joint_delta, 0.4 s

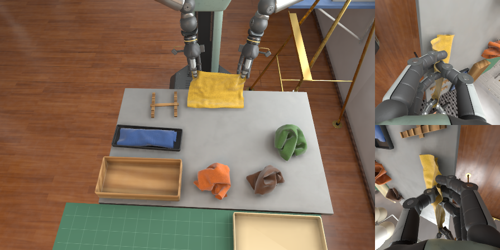R joints 121 20 -116 125 -60 -14 10, 515 -35 889, 49 13 -86, -87 0 -49, 0, tips 0 -2 144, 23 6 144, 0 13 147, -23 -4 144. L joints 115 58 -113 134 -60 -17 -21, 512 192 887, 50 -20 -84, 86 0 51, 0, tips 0 5 145, 23 8 143, 0 -10 149, -23 7 144. Torso joints 608. Base. Camera 1435 9 1870, -54 -6 -84, -5 100 -4

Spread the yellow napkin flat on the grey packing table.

R552543539477499642460500t500513493i500500500m500487496r500498499 L559517546466457665496500t500484492i500501499m500517493r500502499 B500500500
